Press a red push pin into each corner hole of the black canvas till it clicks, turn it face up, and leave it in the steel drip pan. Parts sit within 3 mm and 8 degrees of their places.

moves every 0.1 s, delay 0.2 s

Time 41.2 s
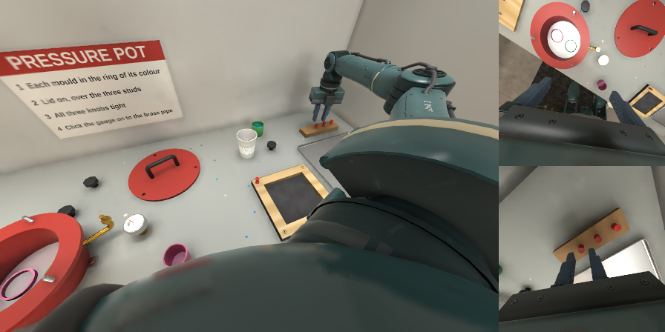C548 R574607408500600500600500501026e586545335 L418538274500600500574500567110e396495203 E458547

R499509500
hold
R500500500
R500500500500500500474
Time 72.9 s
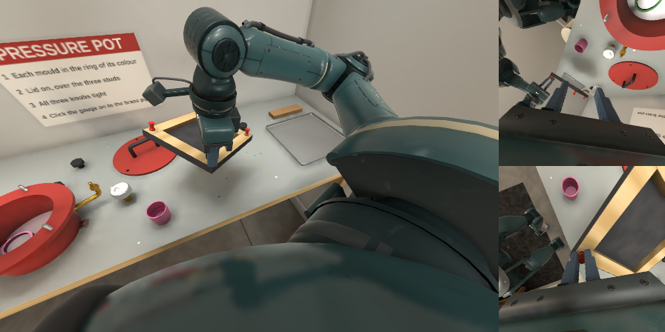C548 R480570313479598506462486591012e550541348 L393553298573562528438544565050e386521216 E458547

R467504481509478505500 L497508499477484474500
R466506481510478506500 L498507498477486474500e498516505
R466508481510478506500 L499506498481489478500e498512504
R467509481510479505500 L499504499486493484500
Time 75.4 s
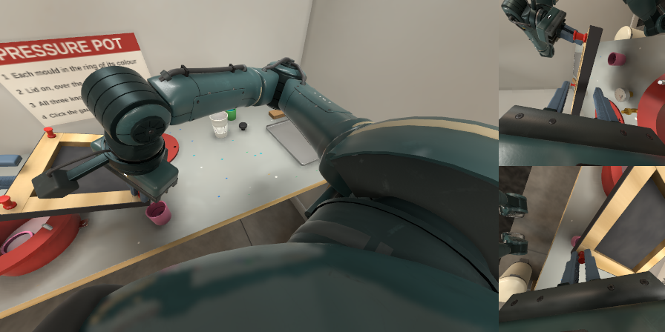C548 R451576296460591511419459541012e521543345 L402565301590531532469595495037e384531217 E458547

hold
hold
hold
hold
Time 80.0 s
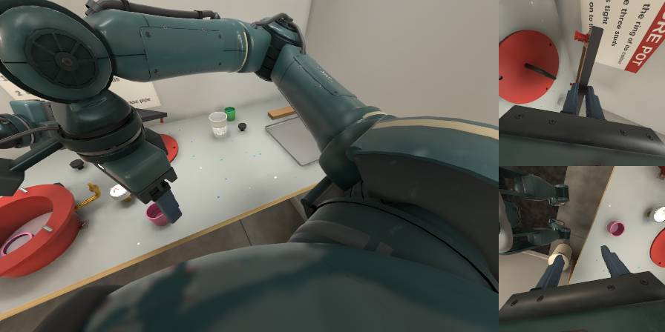C548 R467567285500600500416500554070e515526341 L391572357521537590509407536015e391544234 E458547

B495495450
B495494441
B494494434
B494494429
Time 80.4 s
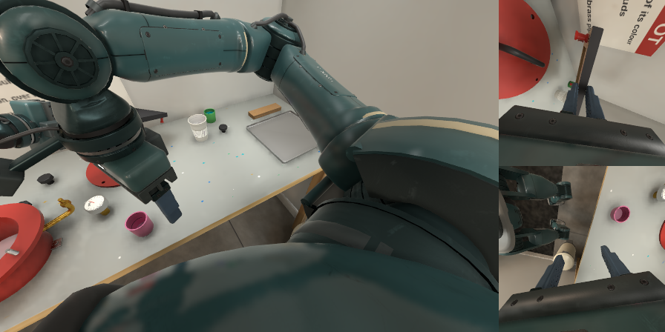C548 R467567285500600500416500554070e519526341 L391572357521537590509407536015e392544236 E458547

B493493425
B493493422
B493493420
B493493419
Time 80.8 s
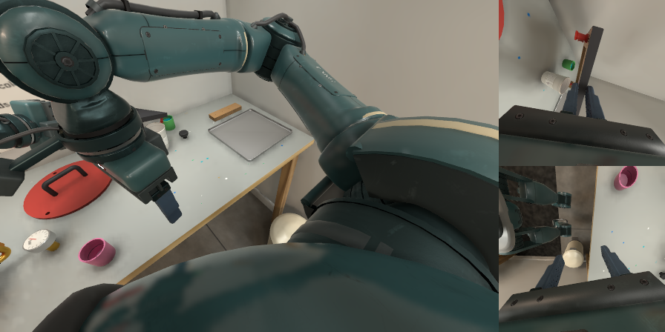C548 R467567285500600500416500554070e519526341 L391572357521537590509407536015e392544237 E458547

B493492420
B493493424
B494493428
B494494434
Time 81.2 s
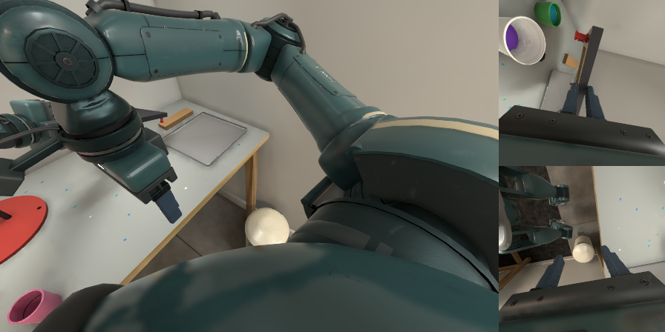C548 R466567285500600500416500554070e519526341 L391572357521538590509407537015e392544237 E458547

B495494440
B496495448
B496496457
B497497467
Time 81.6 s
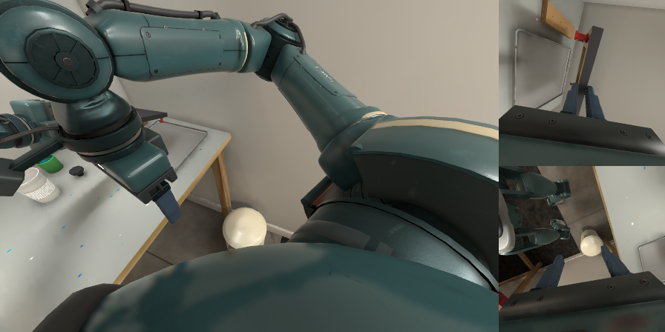C548 R466567285500600500416500554070e517526341 L391572357521538590509407537015e391544236 E458547

B498498478
B499499488
hold
hold
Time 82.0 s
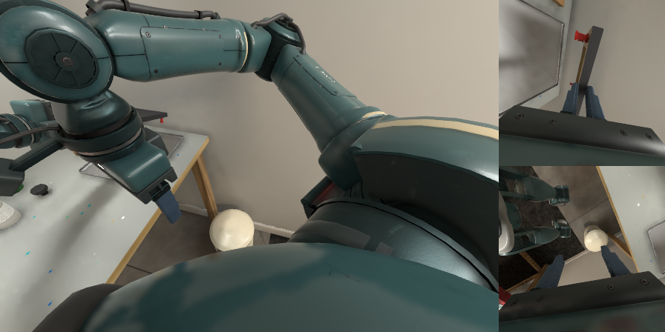C548 R466567285500600500416500554070e515526341 L391572357521538590509407537015e391544234 E458547

hold
hold
hold
L500522500
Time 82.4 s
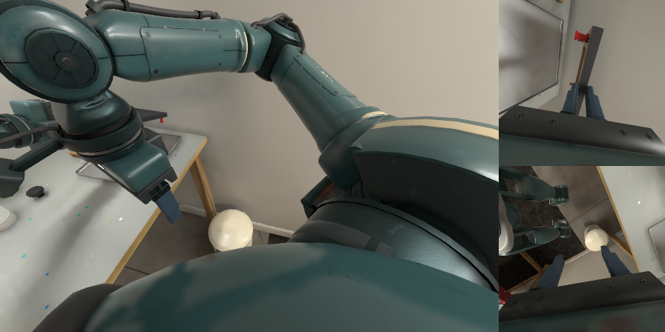C548 R466567285500600500416500554070e515526341 L391572357521537590509407536015e391544233 E458547

L501543501501499500500
L501552501
L501544501
L501532500
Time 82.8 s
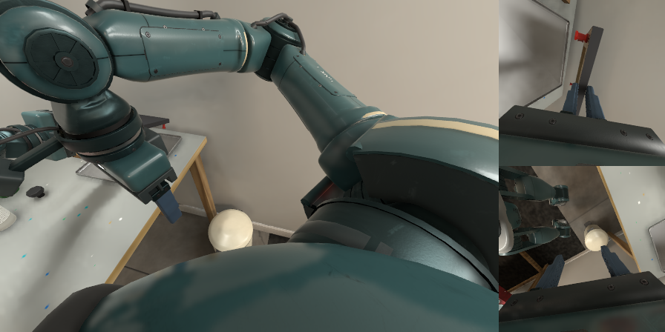C548 R466567285500600500416500554070e515526341 L391581357521537590508407536015e392550234 E458547

L501520500499500500540
L500512499499500500540
L500510497499500500540
L499507497500500500540
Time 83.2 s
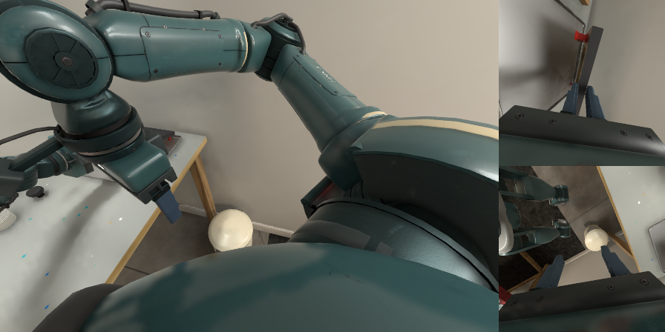C548 R466567285500600500416500554070e515526341 L392596357520537590508407537020e395561235 E458547

L499506497500500500536
L499506498
L499505498
L500506499
